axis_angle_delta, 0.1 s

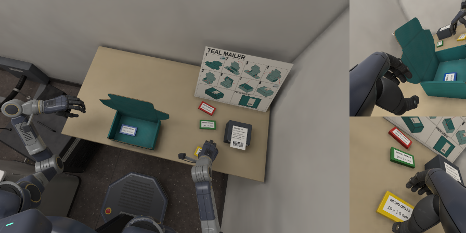R 430 -372 902, 3 0 -100, 97 -25 3, 73, tips 15 3 125, 21 91 126, 4 91 125, -13 91 122, -27 93 108. L 450 242 1042, 12 -51 -85, -50 71 -49, 35, tips 15 -21 124, 21 -72 125, 4 -72 125, -13 -73 122, -27 -75 109. Base. Camera 263 -257 1883, 31 7 -95, 23 -97 0

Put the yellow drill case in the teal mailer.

right position: 0.0 0.0 -1.1; rotation: 0.03 0.10 -0.99 0.5; gripper: 7.4; thumb: 0.0 0.0 0.0; index: 0.0 0.0 0.0; middle: 0.0 0.0 0.0; ring: 0.0 0.0 0.0; little: 0.0 0.0 0.0
left position: 0.0 0.0 0.0; rotation: -0.10 -0.99 0.12 0.1; gripper: 3.6; thumb: 0.0 0.0 0.0; index: 0.0 0.0 0.0; middle: 0.0 0.1 -0.1; ring: 0.0 0.1 0.0; little: 0.0 0.1 0.0
base: 0.0 0.0 0.0
